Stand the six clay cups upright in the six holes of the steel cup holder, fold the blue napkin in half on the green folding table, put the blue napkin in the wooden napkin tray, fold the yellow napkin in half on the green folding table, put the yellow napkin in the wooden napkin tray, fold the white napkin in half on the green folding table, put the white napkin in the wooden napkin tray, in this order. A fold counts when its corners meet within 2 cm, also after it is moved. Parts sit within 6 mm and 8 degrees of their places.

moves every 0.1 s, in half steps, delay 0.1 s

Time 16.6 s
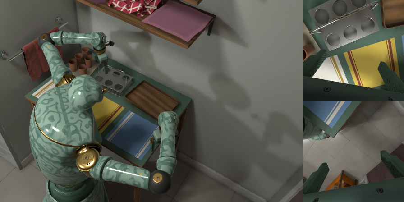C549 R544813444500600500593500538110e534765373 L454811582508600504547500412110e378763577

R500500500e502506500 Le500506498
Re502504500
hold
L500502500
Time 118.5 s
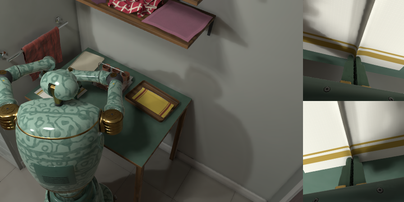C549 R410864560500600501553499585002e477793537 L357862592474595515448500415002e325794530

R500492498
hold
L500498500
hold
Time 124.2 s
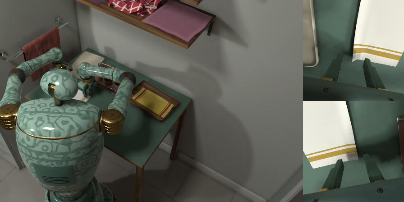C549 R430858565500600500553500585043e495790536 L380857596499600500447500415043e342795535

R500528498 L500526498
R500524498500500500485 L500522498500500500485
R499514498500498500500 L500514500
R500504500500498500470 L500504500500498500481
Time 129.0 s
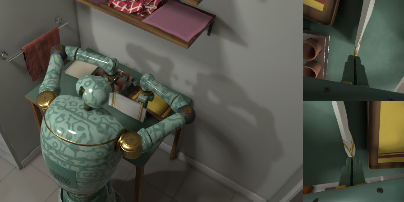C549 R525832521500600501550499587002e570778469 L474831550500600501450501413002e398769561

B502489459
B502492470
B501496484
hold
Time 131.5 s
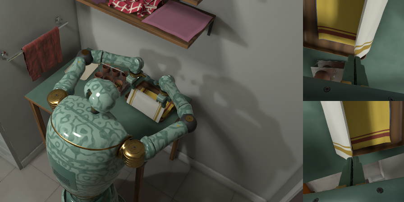C549 R552838533503600504560495580002e572785462 L505837568497600508440505420002e434776562

R534538547508500494500 L535538545509500498500
R533540543507500496500 L533540543511500498500
R532542540507500496500 L532542540511500498500
R530542540507502496500 L530542538509500498500
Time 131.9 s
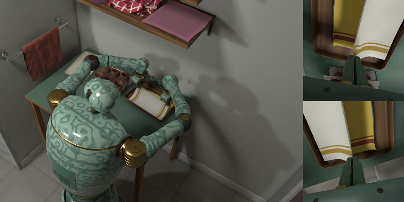C549 R560848544506600508560490579002e566793468 L513847580497599515440510421002e445785558

R526540537505500495500 L529540536507500497500
R523534532505500497500 L524536530
R519530525 L519530525504500499500
R514524518 L514524518
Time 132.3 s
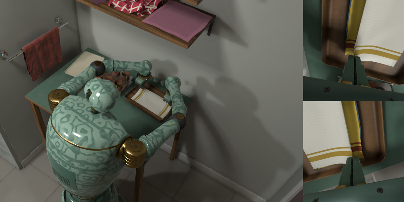C549 R565855551508599510560487579002e562797473 L518854586497598518440513421002e451790555

R508512510 L508514510
R503502503
hold
hold
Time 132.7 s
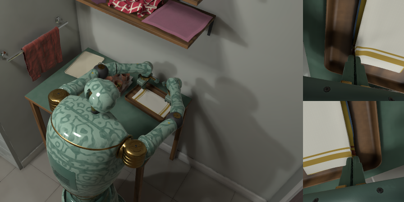C549 R567859553508599511560486579002e558799475 L520858589498598519440514421002e454793552

R503496505500500500518 L503494503500500498518
R504490509500500500523 L508488508500500498523
R502474509 L506474508
R500458500500500498504 L502458500500500500527
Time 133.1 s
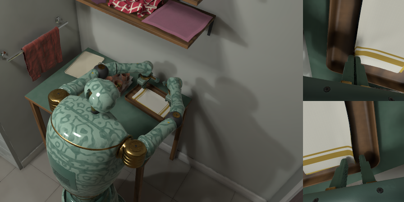C549 R568858554508599511560486579025e557798476 L521857590499598519440514421002e455793552

R491442486498500500500 L489442487498500501500
R480434471496500501509 L478434470496500501519e463452524
R466436453495500503500 L466436451494500501500
R456444434495500505513 L456444432491500502513
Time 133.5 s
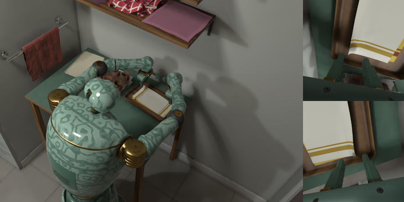C549 R566847552508599510560487579038e561793474 L519846587498598518440513421038e452786554

R451454421492500506500e549468448 L449456420490500500500
R448462414492498506513e545466449 L446464413488500499513
R445468411492498506500 L445468411486498499500
R445468411490500506511 L445470409486498499511
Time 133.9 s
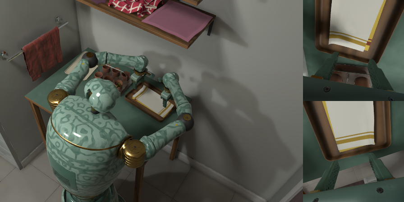C549 R555836534505600506560492580064e573785460 L508835570499599511440508420064e435776562

R448468416490500506500 L447472411486500499500
R451472421493500504505 L449474418488500499505
R462478436495500505500 L462478436490500500500
R472484454495500503500 L472484454492500500500
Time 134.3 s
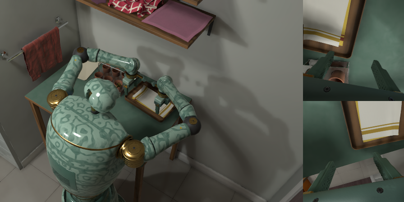C549 R545830520502600502560497580080e577780454 L498830554501600504440503420080e426772563

R485492476 L485492476
hold
R499498498498498501500 L499500498
hold
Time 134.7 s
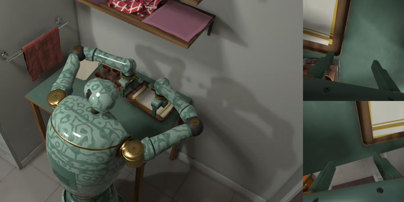C549 R542828513501600501560499580080e578777451 L495828548501600500440501420080e423770563

hold
hold
hold
hold
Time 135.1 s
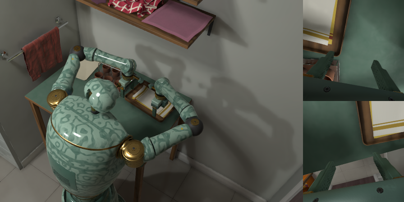C549 R542828513500600500559500581080e578777451 L495828548500600500440500420080e424770563

hold
hold
hold
hold
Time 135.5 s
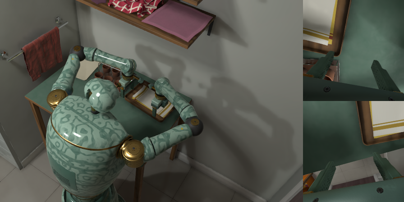C549 R542828513500600500559500581080e578777451 L495828548500600500440500420080e424770563

done
